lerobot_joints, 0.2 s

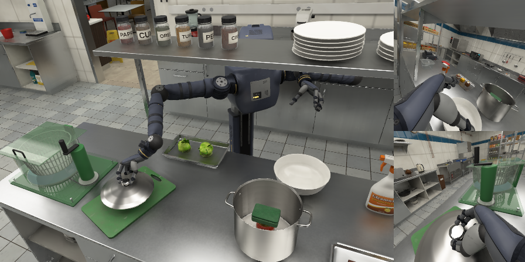R joints 60 102 -81 85 -145 59 -29, 362 -833 111, 56 -42 -72, -56 -82 4, 30, tips 14 21 124, 24 69 126, 6 64 125, -10 43 56, -22 42 51. L joints 91 39 -69 138 -143 84 -46, 474 8 334, 42 -74 -52, -90 -38 -19, 96, tips 15 12 123, 21 -106 124, 4 -106 125, -13 -107 122, -28 -104 102. Torso joints 711. Camera 1393 -780 978, -80 24 -55, 34 94 -9
{"right_j1.pos": 59.6, "right_j2.pos": 101.9, "right_j3.pos": -80.6, "right_j4.pos": 85.5, "right_j5.pos": -144.7, "right_j6.pos": 59.1, "right_j7.pos": -29.0, "right_grip.pos": 32, "right_thumb_x.pos": 14.2, "right_thumb_y.pos": 21.1, "right_thumb_z.pos": 124.1, "right_index_x.pos": 24.1, "right_index_y.pos": 69.1, "right_index_z.pos": 125.6, "right_middle_x.pos": 6.1, "right_middle_y.pos": 64.0, "right_middle_z.pos": 124.8, "right_ring_x.pos": -10.0, "right_ring_y.pos": 43.3, "right_ring_z.pos": 55.8, "right_little_x.pos": -21.7, "right_little_y.pos": 41.7, "right_little_z.pos": 51.3, "left_j1.pos": 91.3, "left_j2.pos": 39.2, "left_j3.pos": -68.7, "left_j4.pos": 138.3, "left_j5.pos": -142.6, "left_j6.pos": 84.2, "left_j7.pos": -45.6, "left_grip.pos": 100, "left_thumb_x.pos": 15.0, "left_thumb_y.pos": 12.0, "left_thumb_z.pos": 123.1, "left_index_x.pos": 21.1, "left_index_y.pos": -105.6, "left_index_z.pos": 124.2, "left_middle_x.pos": 4.0, "left_middle_y.pos": -106.2, "left_middle_z.pos": 125.3, "left_ring_x.pos": -12.6, "left_ring_y.pos": -106.9, "left_ring_z.pos": 121.5, "left_little_x.pos": -28.2, "left_little_y.pos": -104.4, "left_little_z.pos": 102.2, "t1.pos": 710.9}

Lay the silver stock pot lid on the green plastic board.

{"right_j1.pos": 57.0, "right_j2.pos": 99.7, "right_j3.pos": -84.0, "right_j4.pos": 83.6, "right_j5.pos": -147.1, "right_j6.pos": 56.6, "right_j7.pos": -23.1, "right_grip.pos": 16, "right_thumb_x.pos": 17.0, "right_thumb_y.pos": 42.4, "right_thumb_z.pos": 118.4, "right_index_x.pos": 22.3, "right_index_y.pos": 56.9, "right_index_z.pos": 122.5, "right_middle_x.pos": 5.5, "right_middle_y.pos": 56.2, "right_middle_z.pos": 122.1, "right_ring_x.pos": -10.1, "right_ring_y.pos": 43.6, "right_ring_z.pos": 55.6, "right_little_x.pos": -21.0, "right_little_y.pos": 40.8, "right_little_z.pos": 52.1, "left_j1.pos": 91.2, "left_j2.pos": 39.3, "left_j3.pos": -68.6, "left_j4.pos": 138.5, "left_j5.pos": -142.6, "left_j6.pos": 84.2, "left_j7.pos": -45.6, "left_grip.pos": 100, "left_thumb_x.pos": 15.0, "left_thumb_y.pos": 12.0, "left_thumb_z.pos": 123.1, "left_index_x.pos": 21.1, "left_index_y.pos": -105.6, "left_index_z.pos": 124.2, "left_middle_x.pos": 4.0, "left_middle_y.pos": -106.2, "left_middle_z.pos": 125.3, "left_ring_x.pos": -12.6, "left_ring_y.pos": -106.9, "left_ring_z.pos": 121.5, "left_little_x.pos": -28.2, "left_little_y.pos": -104.4, "left_little_z.pos": 102.2, "t1.pos": 711.1}
